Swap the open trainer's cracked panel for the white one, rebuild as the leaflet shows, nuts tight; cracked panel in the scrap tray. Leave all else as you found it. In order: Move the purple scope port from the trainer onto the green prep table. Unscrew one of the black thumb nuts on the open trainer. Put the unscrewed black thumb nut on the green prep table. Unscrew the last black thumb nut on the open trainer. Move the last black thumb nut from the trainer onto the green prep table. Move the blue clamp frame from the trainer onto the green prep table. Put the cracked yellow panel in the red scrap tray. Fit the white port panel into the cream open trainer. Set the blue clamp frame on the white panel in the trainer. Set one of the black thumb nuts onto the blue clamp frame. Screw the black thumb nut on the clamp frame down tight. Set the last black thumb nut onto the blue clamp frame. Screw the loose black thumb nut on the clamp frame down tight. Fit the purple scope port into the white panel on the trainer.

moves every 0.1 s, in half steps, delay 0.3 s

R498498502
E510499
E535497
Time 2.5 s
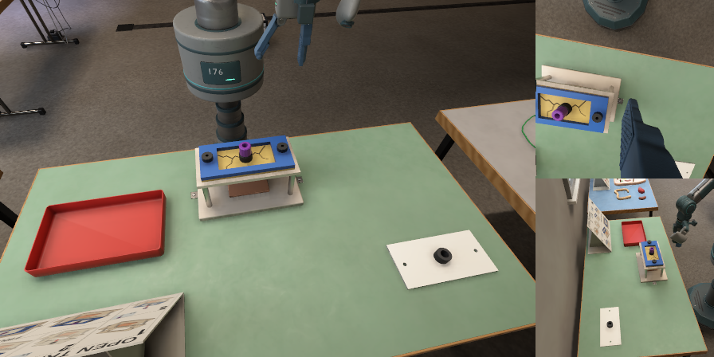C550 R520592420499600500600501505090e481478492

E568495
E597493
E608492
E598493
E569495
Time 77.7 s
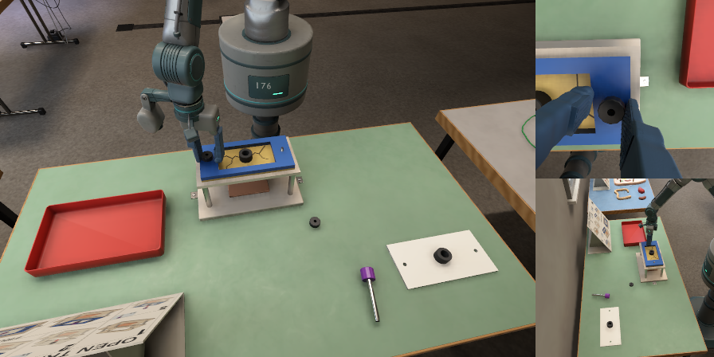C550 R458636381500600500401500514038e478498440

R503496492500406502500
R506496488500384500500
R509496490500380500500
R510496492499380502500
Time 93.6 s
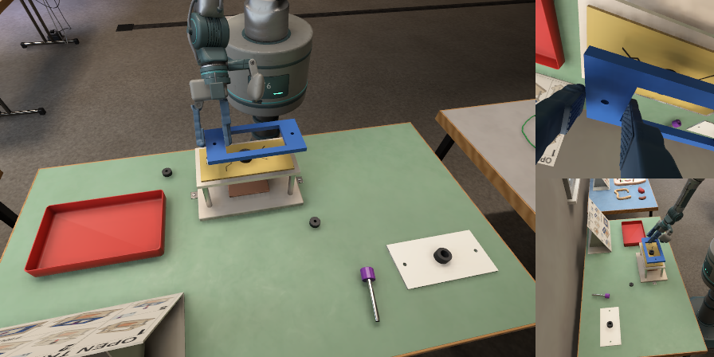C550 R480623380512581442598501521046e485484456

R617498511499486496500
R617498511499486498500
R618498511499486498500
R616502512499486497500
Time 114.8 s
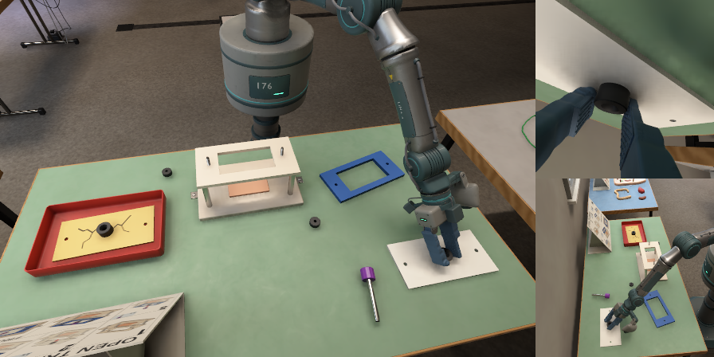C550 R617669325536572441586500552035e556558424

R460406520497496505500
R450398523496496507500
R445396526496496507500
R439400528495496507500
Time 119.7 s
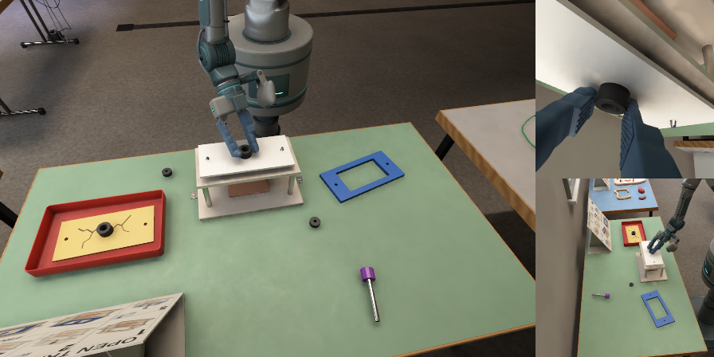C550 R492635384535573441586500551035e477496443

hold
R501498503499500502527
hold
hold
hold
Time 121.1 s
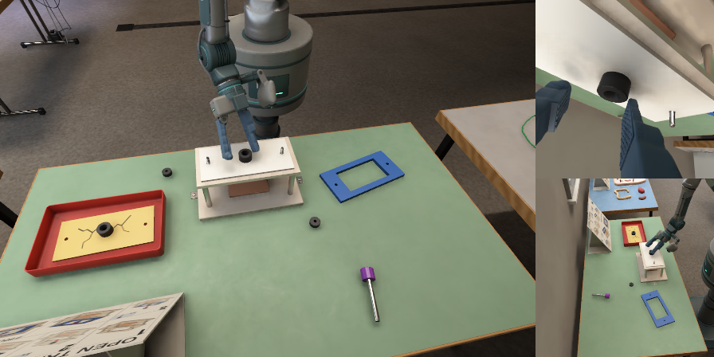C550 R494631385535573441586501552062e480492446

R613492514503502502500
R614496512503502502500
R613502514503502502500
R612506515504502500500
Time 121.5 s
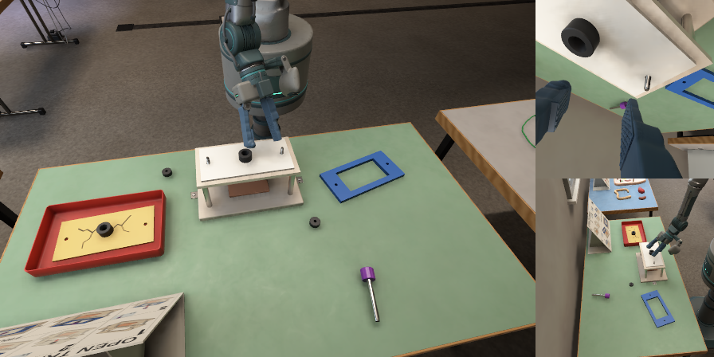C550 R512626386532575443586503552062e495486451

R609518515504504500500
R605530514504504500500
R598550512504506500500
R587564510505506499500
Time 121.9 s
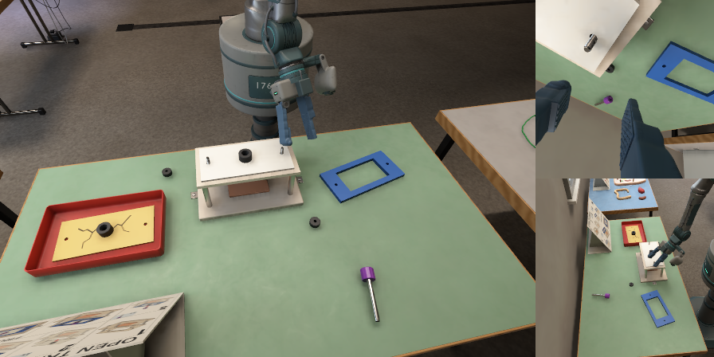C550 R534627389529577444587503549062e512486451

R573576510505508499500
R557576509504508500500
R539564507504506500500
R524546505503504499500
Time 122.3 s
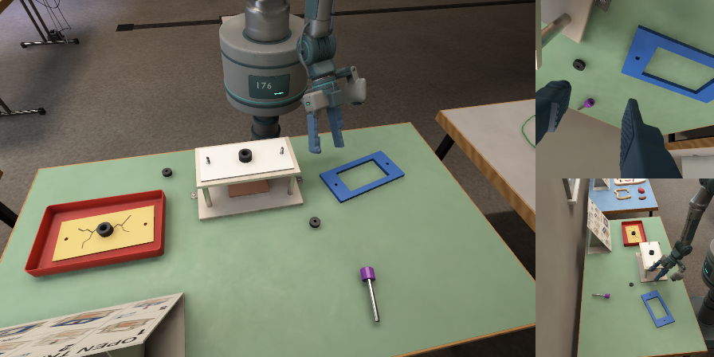C550 R552640390526580446589501545062e529495444

R509522504
hold
R499496502500500500500
hold
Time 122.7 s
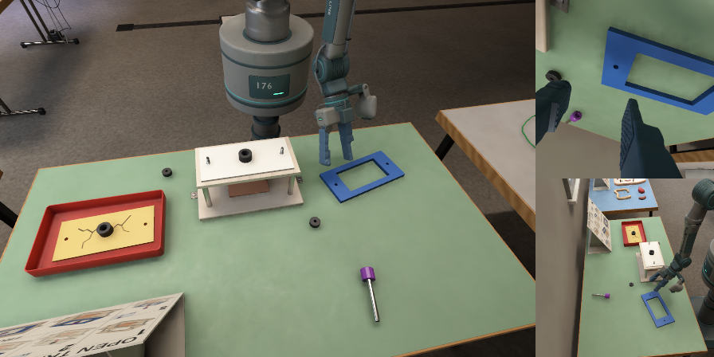C550 R559651391524581446591501542062e537504439

hold
hold
hold
hold
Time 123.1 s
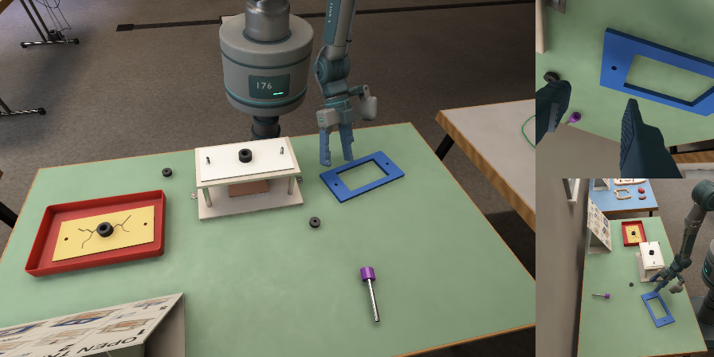C550 R559651391524581447591501542062e537504439

R495498502
R493498501
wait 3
R503514495
R506532487
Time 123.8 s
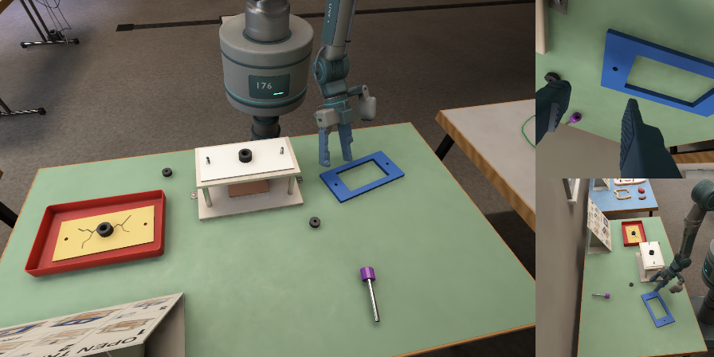C550 R558651391524581447591501542062e537504439

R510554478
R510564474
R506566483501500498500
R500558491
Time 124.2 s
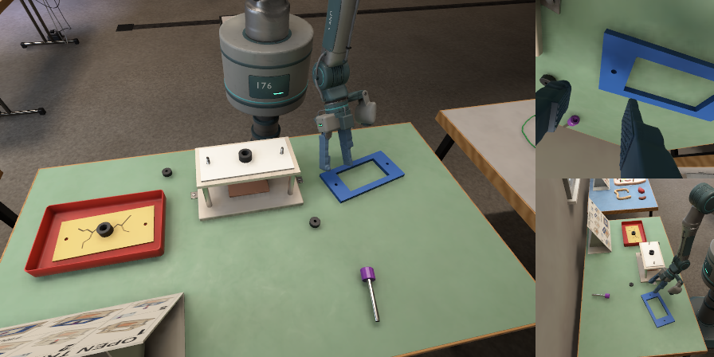C550 R559657388524581447591501542062e539510435

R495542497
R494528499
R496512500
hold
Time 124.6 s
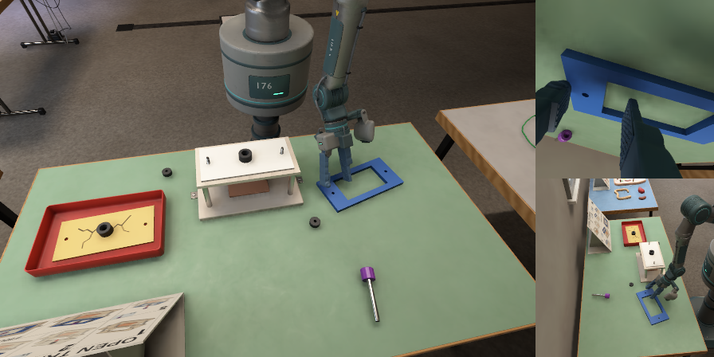C550 R560669386525581447591500542062e541522428

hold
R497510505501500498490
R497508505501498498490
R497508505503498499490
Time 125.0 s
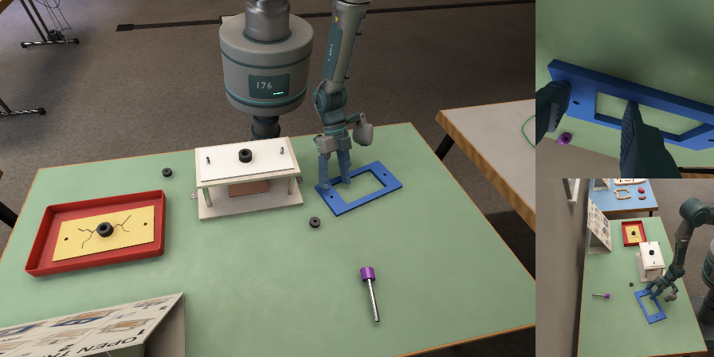C550 R560670385524581446591501542062e541523428

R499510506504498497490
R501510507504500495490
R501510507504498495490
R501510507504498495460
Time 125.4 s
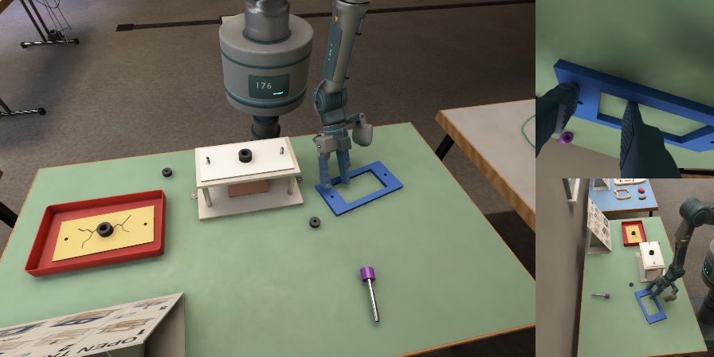C550 R559669385523581445591502542053e542522428

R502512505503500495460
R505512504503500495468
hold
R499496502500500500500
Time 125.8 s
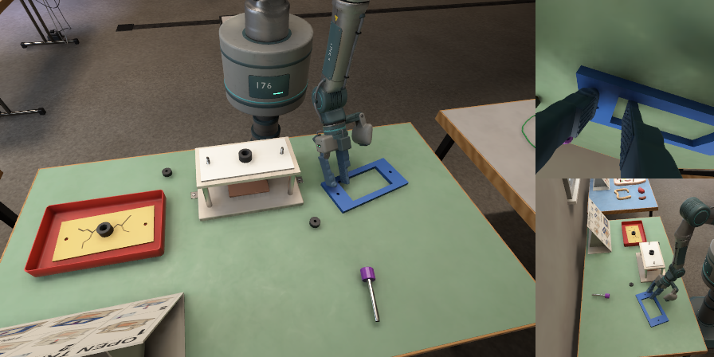C550 R559670385523581446591502542004e542523428

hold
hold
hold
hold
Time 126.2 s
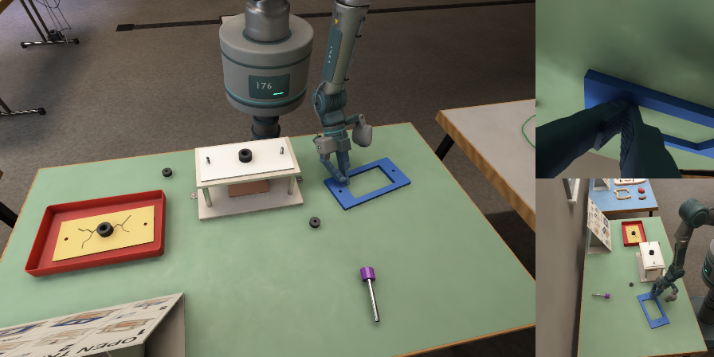C550 R560671385523581446591501542000e542523428

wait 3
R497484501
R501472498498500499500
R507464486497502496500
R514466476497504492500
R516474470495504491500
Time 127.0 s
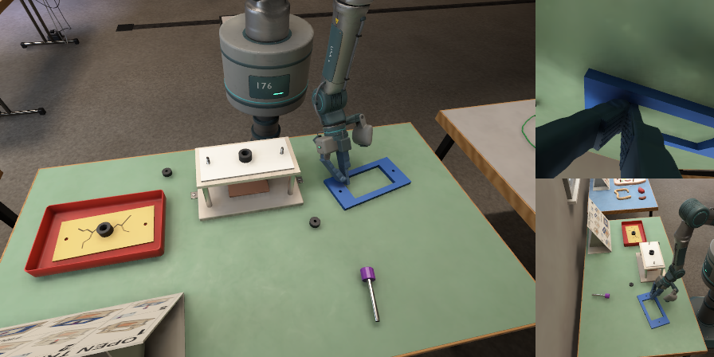C550 R560669385523581446591501542000e541521429

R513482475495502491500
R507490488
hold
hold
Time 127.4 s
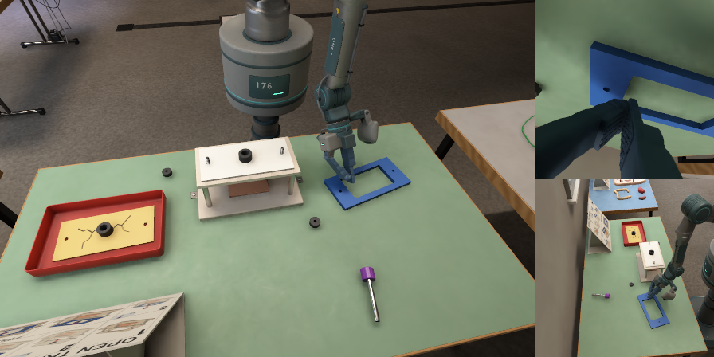C550 R562664380526578444592498540000e540519430

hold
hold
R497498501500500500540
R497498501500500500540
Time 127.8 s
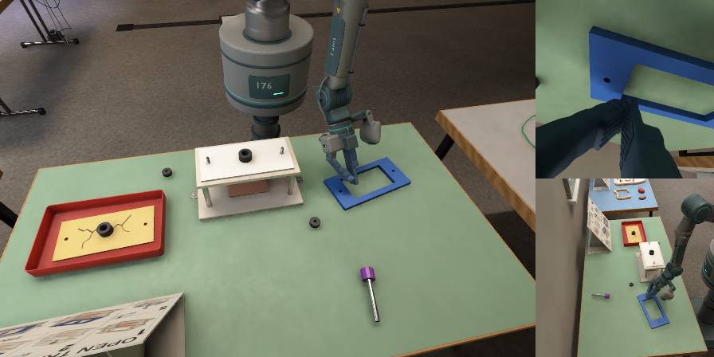C550 R563663379527578443592497540000e540518430

R499496502500500500540
R499496502500500500540
R499496502500500500533
hold
hold
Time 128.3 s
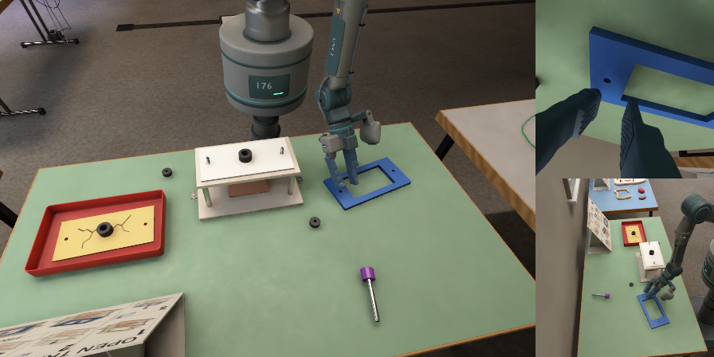C550 R563663379527578443592497540045e540518430

hold
R497508501
R496526500501502498500
R494536500502502496500
R494534498
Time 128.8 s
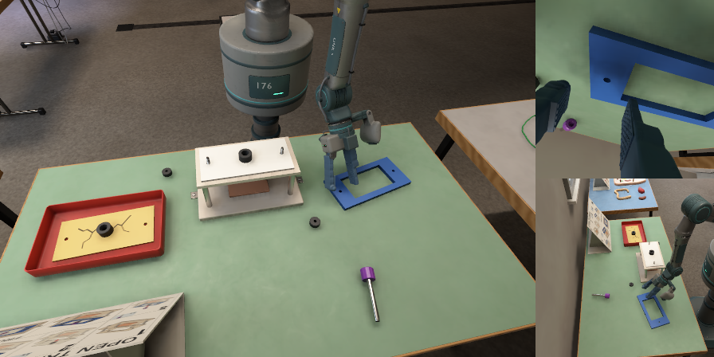C550 R563663379527578443592497540062e540519429

R494522500
hold
hold
hold
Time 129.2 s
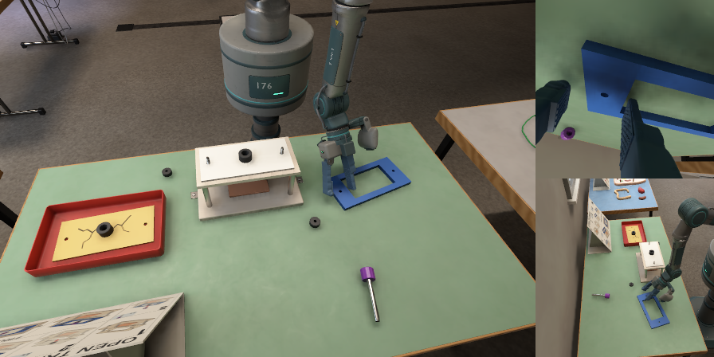C550 R562670379528578444592495539062e540525426

R499498502498500499476
hold
R499498502500500500500
hold
R497498501
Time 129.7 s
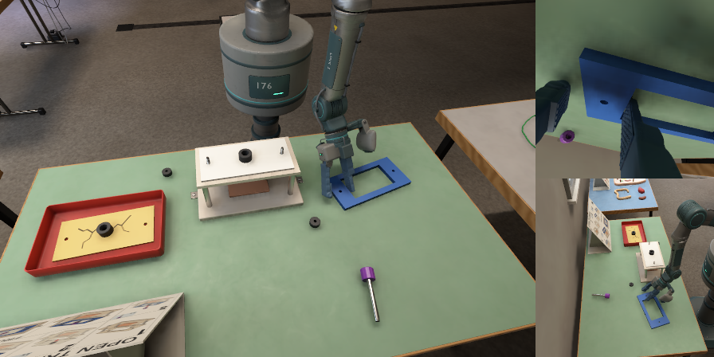C550 R562671379528577443592496539051e540526426

hold
hold
R497498501500500500490
hold
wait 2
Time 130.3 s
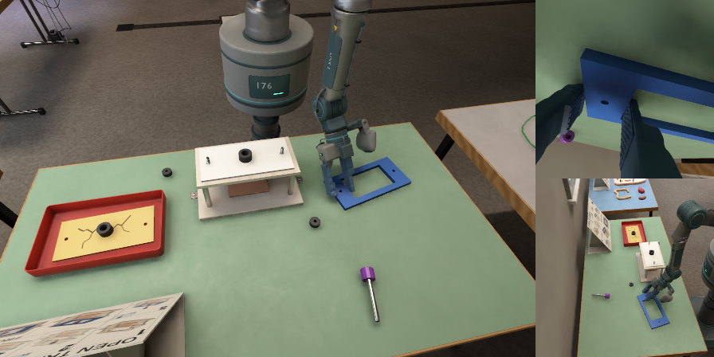C550 R562671379528578443592495539046e540526426

R499498502
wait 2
R499480502
R496458500
R485432501
R469416503
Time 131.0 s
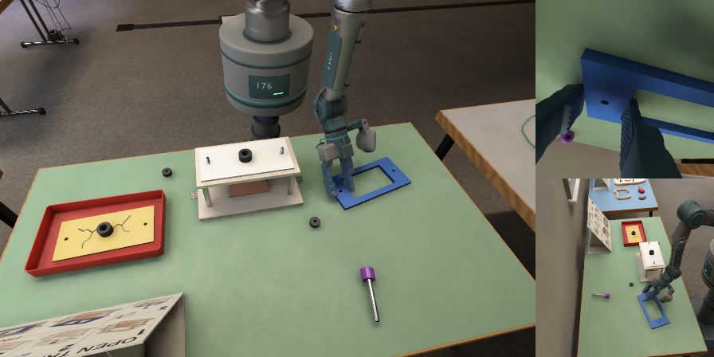C550 R562670379527578444592496539046e540525426

R456400502498500499500
R450394502
R444392501499500497500
R439396502500500496500
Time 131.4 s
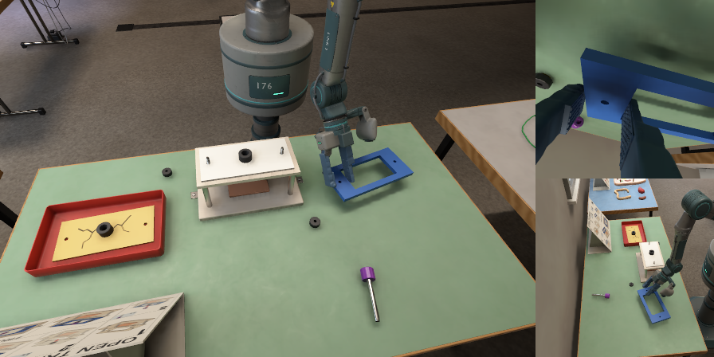C550 R557655379527577443592496539046e534511432

R429402500
R418414500498504499500
R403430501497506501500
R392448501497508501500
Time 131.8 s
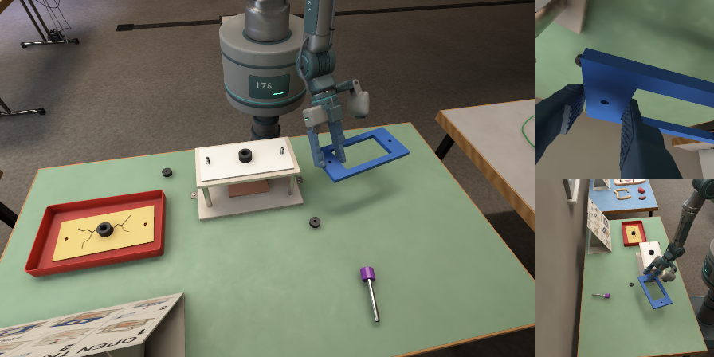C550 R545634379529577443592495540046e520493443

R384466501500510500500
R382482501501514498500
R381492501500514500500
R380496502500514500500
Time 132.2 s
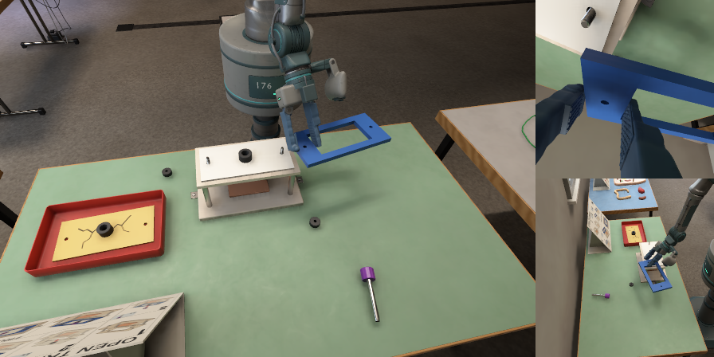C550 R525624379526576441593496536046e506485451

R379496502502514501500
R379496502502514501500
R380498501501514502500
R381502502501512504500
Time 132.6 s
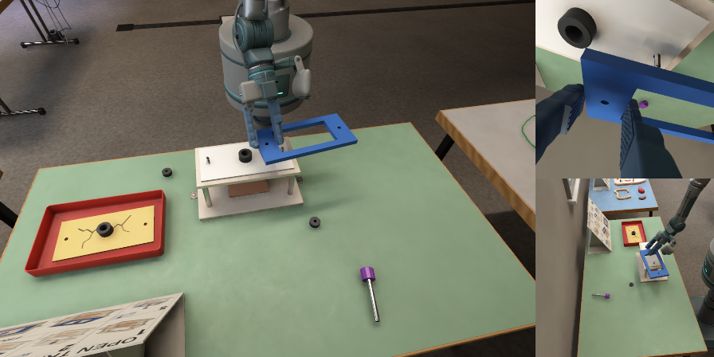C550 R501623380521577439596495527046e493484453

R385510501502512502500
R396518502502510502500
R433530502500508500500
R471536501
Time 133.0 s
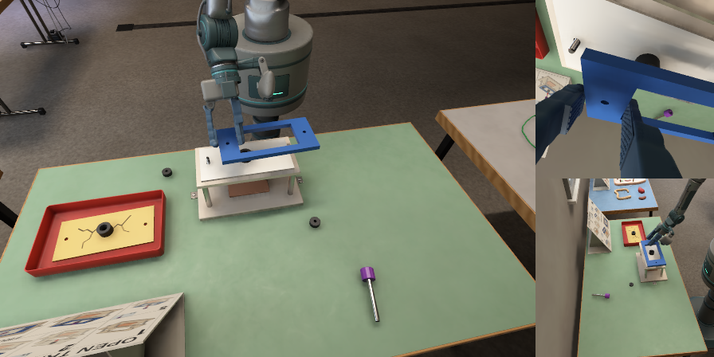C550 R477624380515577438598497520046e481486454

R498526502
hold
hold
R502496502500502498500
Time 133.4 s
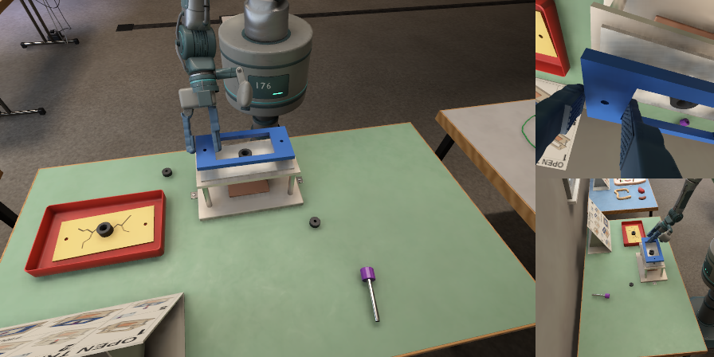C550 R468630379512577438599497516046e474491450

hold
R502496502500500498500
R502496502
hold
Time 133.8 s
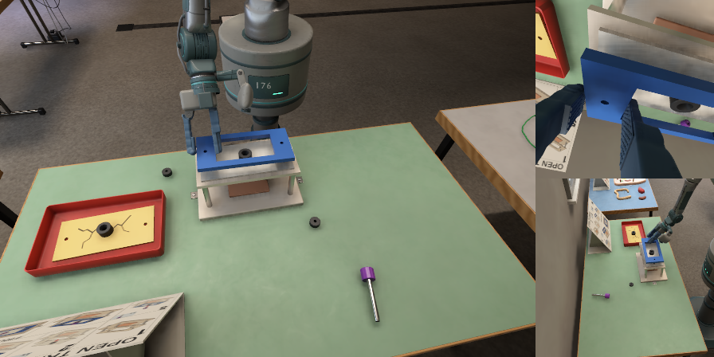C550 R468630380512578438599497515046e474491450

hold
hold
hold
R507498505
hold
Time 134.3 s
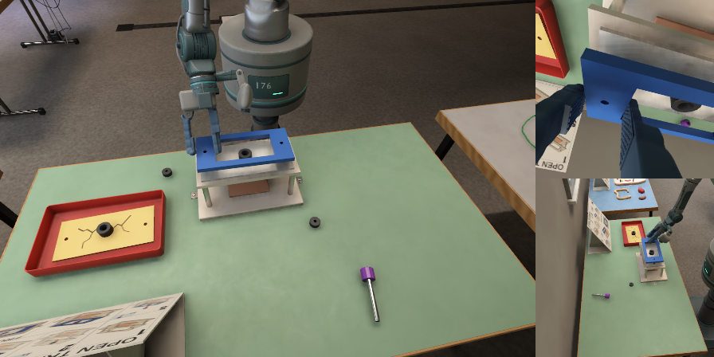C550 R468630380513578438599496516046e474491450

hold
hold
hold
R502500500
R502504500
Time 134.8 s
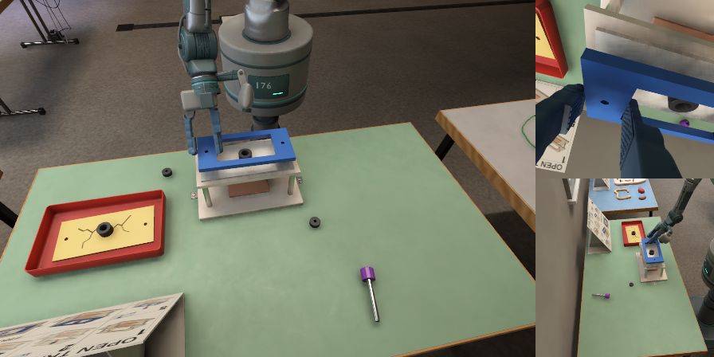C550 R468631380513578438599496516046e474491450

R502508500
R502508502
R502508502
R502506502
R502504502
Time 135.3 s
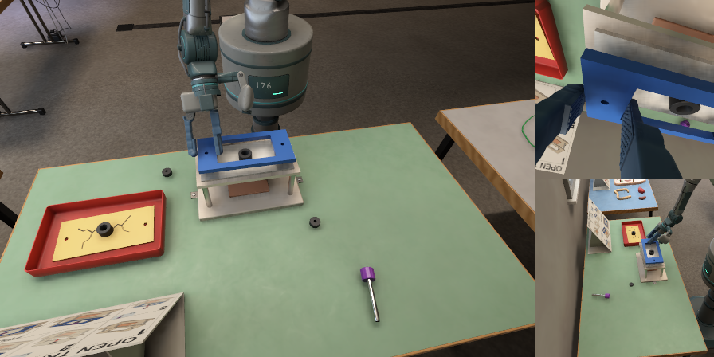C550 R468632380513578438599496516046e474492448

hold
hold
hold
R502504502
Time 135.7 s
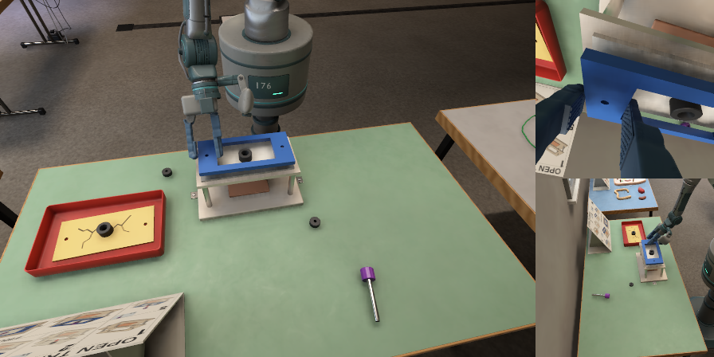C550 R468634380513578438599497516046e473493447

R504512503
R502518502
R502516502
hold
hold
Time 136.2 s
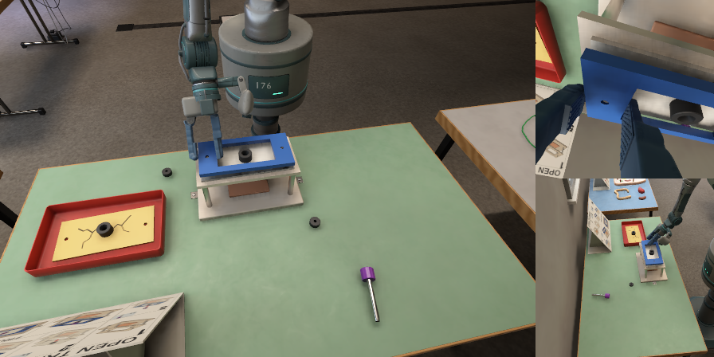C550 R468636380513578438599496516046e472495446

R502498502
hold
hold
R502498500500500502510
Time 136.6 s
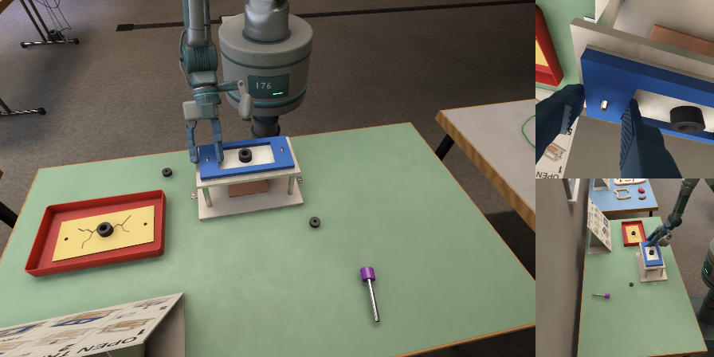C550 R468638380513577438599496516046e472496445

hold
hold
hold
R504488503
R506468503
